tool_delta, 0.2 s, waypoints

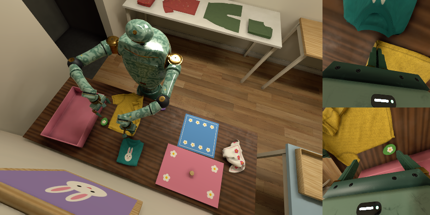R -381 956 428, 13 99 -6, -40 0 -92, 110. L -182 1076 286, 15 98 -14, -95 18 24, 3. Base. Camera 1124, 4 90 42, 100 -5 0

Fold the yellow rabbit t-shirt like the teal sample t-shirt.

R500500500 L498511503512503502498 B500500500
